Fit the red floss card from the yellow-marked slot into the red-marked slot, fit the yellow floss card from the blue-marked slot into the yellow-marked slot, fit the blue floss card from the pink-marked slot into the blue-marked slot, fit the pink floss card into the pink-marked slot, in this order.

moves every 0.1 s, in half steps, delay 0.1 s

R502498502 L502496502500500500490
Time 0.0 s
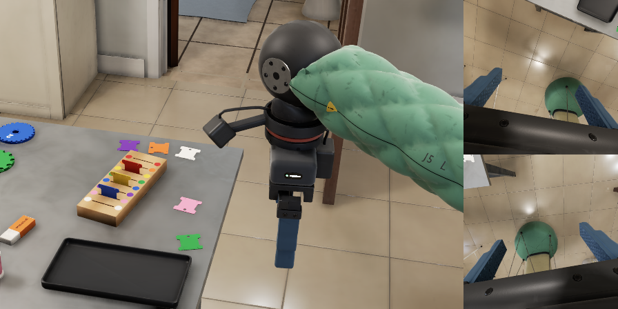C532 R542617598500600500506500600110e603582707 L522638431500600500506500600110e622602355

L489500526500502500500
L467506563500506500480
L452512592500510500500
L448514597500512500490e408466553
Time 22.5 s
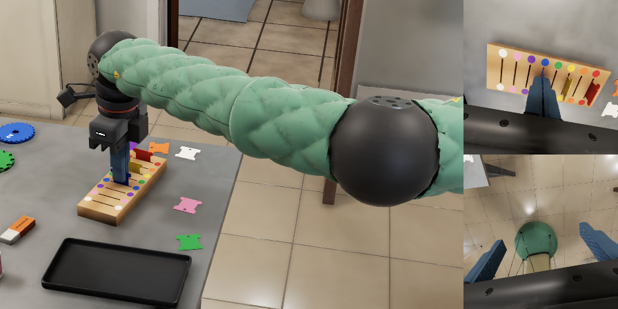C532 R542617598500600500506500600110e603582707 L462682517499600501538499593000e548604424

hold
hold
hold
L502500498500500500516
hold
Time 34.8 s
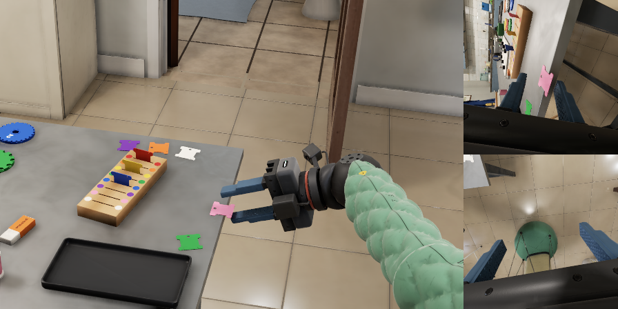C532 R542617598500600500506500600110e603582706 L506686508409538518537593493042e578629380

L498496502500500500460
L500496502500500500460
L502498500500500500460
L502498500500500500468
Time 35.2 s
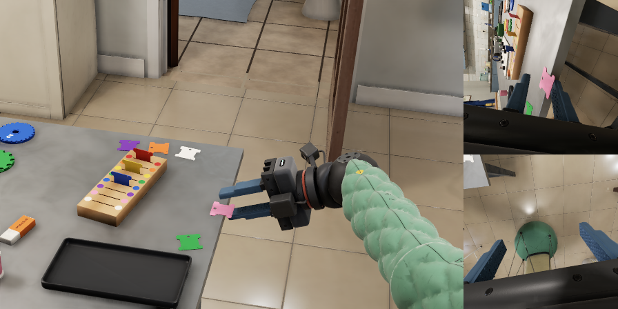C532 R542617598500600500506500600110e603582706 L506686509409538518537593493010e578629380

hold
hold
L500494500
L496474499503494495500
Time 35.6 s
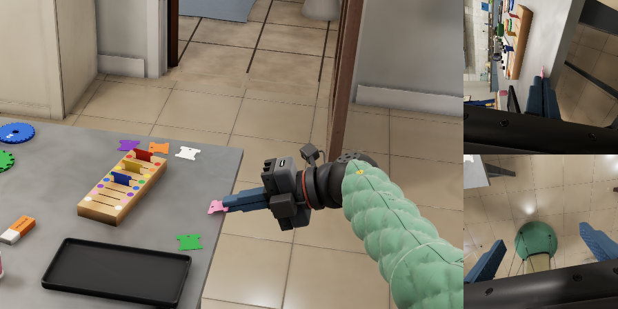C532 R542617598500600500506500600110e603582706 L506686509409538518537593493000e578629380

L489454498506486489500
L479446496512476477500e475462521
Re493502495 L469450495517468471500e467458530
L459456495518464466500
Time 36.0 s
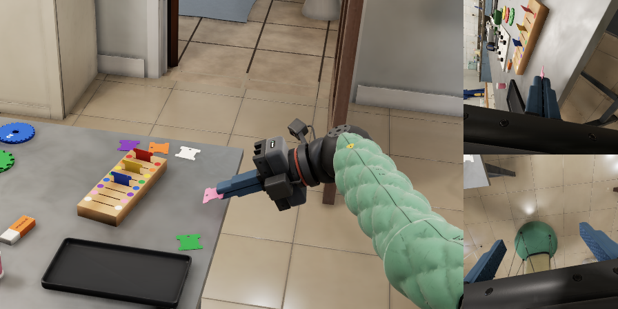C532 R542617598500600500506500600110e603581706 L501677508413550507550586508000e574622384

L455464496518462464500
L446462495520462464500
L442470496518464466500
L438474495518462466500e461482546
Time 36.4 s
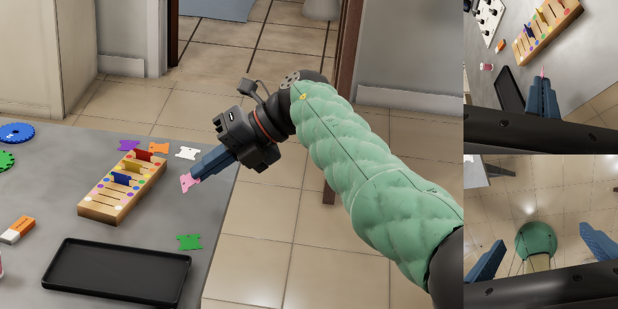C532 R542617598500600500506500600110e603582706 L490670507429570494565568534000e568617391

L437480499518462466500e457486554
L435482500518464466500e457494556
L437488499518464464500e459506554
L439492499520464466500e461508554
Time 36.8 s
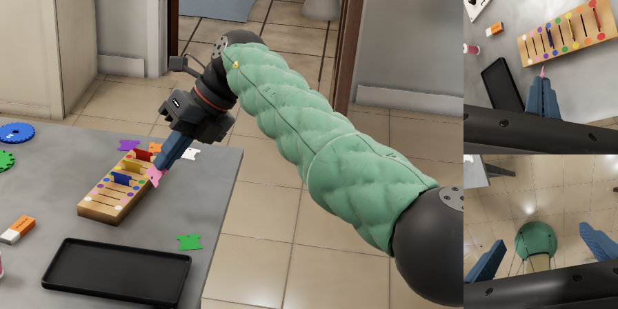C532 R542617598500600500506500600110e603582706 L476667507452587488566545560000e560614401

L443498500520462466500
L447504499518462466500
L452506503518464466500
L462512503518464466500
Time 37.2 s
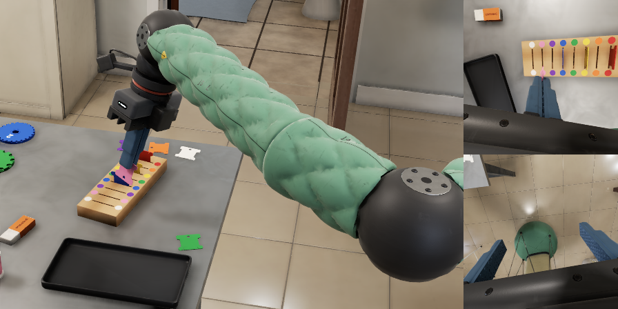C532 R542617598500600500506500600110e603581706 L464668507479597491555519581000e553617411

L470516501519464468500
L480522502514472475500
L488524500509482484500
L496520499505490493500
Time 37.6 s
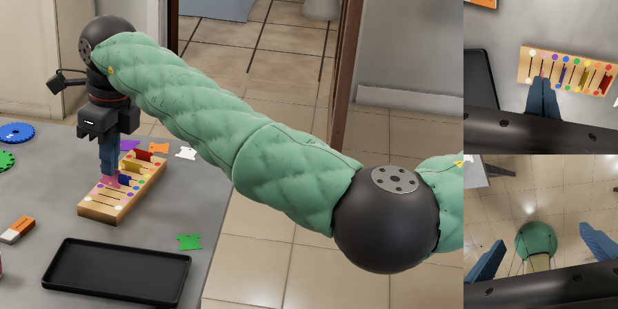C532 R542617598500600500506500600110e603581707 L459673508499600500539501592000e549622418

L502514498
L502506500500500500500
hold
hold
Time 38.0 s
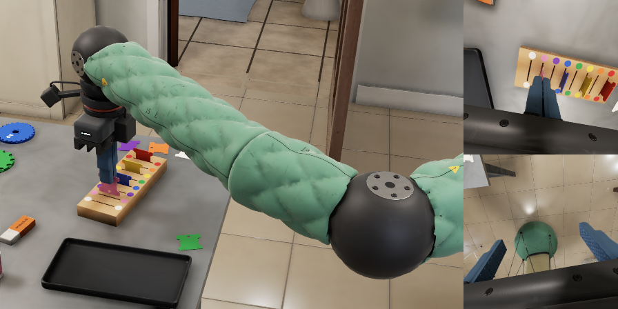C532 R542617598500600500506500600110e603581707 L458675508500600500537500593000e549623419

L502498500
hold
L502498498501500504500
L502498498501500506500e498504502
L502498498503500508500e500504500
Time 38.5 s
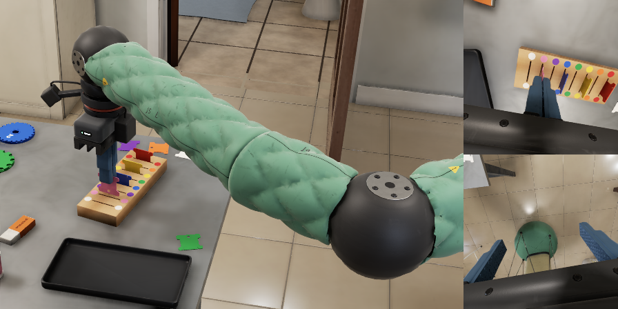C532 R542617598500600500506500600110e603581707 L458676508498600501537500593000e550623418

L504496499503500508500e500502500
L504498497e497508505
L502498498
hold
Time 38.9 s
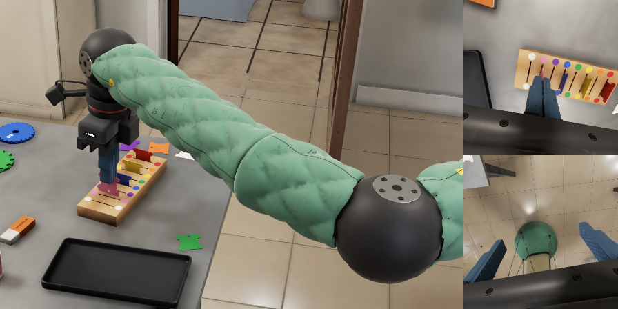C532 R542617598500600500506500600110e603581707 L458676508495600502538500593000e550623416

hold
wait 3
L504496497
hold
hold
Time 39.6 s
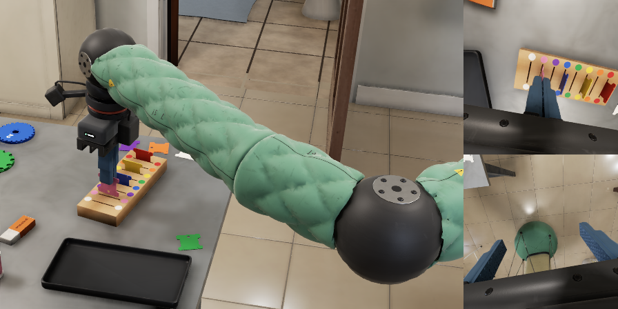C532 R542617598500600500506500600110e603581707 L459676508495600502537500593000e551623416

L502498498
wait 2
L502500500
L502502500
L502504500
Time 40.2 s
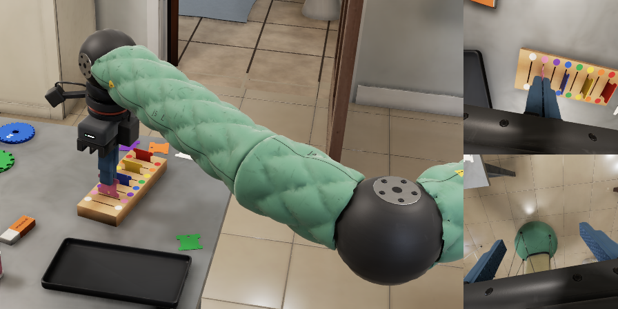C532 R542617598500600500506500600110e603581707 L459676507495600502537500593000e551623416

L502506500
L502508500
L502508498
L502506498
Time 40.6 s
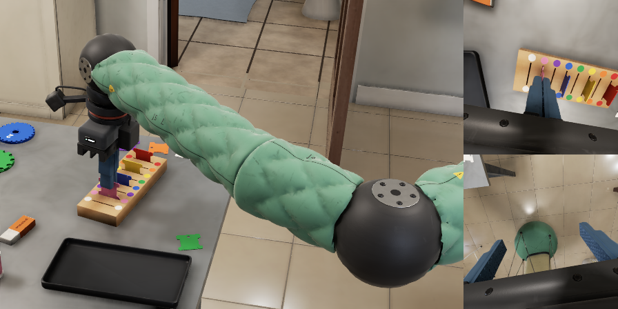C532 R542617598500600500506500600110e603581707 L459679508495600502537500593000e550624416

L502504498
L502506500
L502506500
L502508500
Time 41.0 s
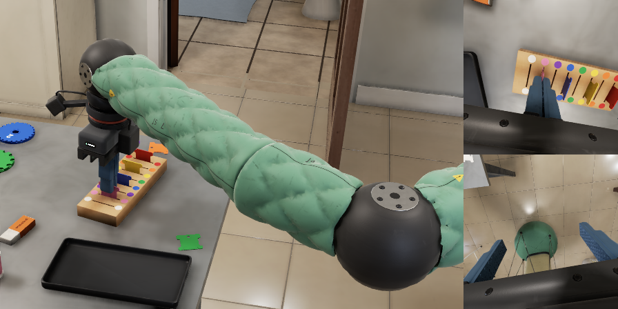C532 R542617598500600500506500600110e603581707 L459680508495600502537500593000e550625416

hold
L502498500
hold
hold
L502498498
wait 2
L502498498500500500516
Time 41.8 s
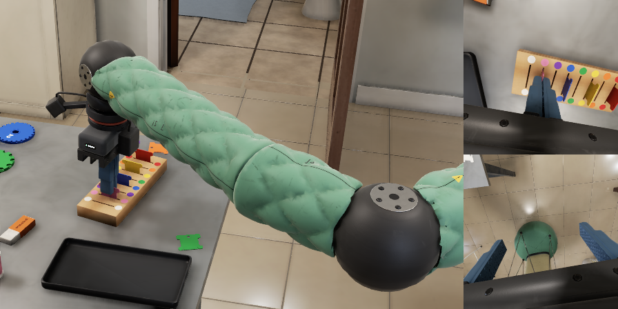C532 R542617598500600500506500600110e603581707 L458681508495600502537500593000e550626416

hold
hold
L502496500
L502494500
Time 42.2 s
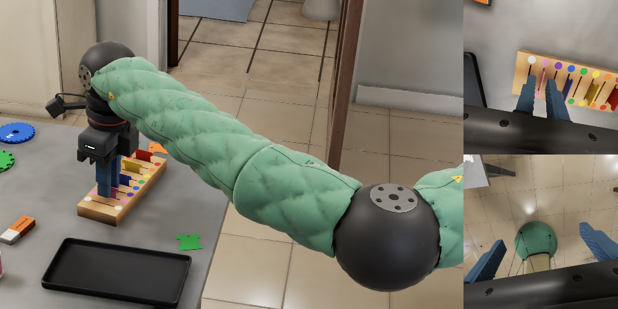C532 R542617598500600500506500600110e603581707 L458681507495600502537500593016e550626416

L502482500
L502466500500500500514
L504444497
L506430497500500500515
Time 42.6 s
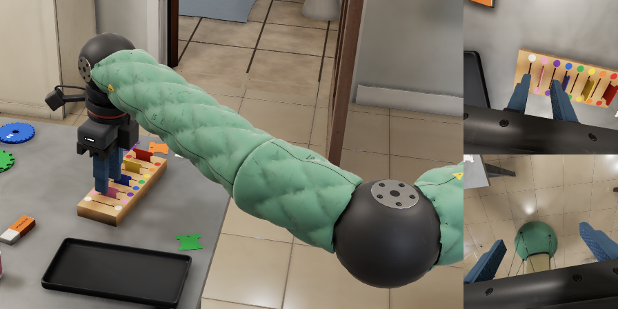C532 R542617598500600500506500600110e603581707 L458675507495600502538500593030e550623416

L506422497
L508426499500500500514e496470511
L506424499e498466511
L506428497
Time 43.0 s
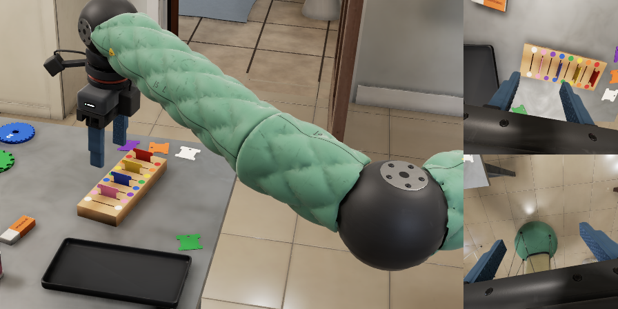C532 R542617598500600500506500600110e603582707 L459659507495600502537500593059e551616416

L506450497
L504478497
L502496498
hold
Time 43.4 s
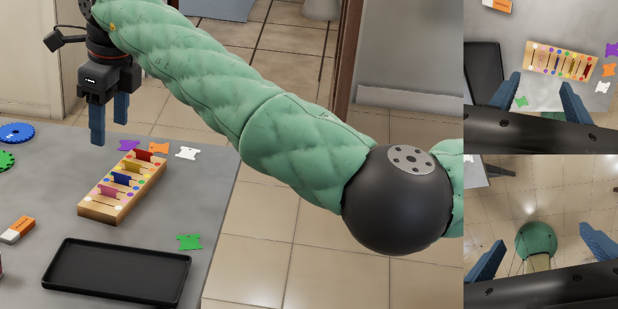C532 R542617598500600500506500600110e603582706 L460653507495600502537500593059e551613416

hold
hold
hold
hold
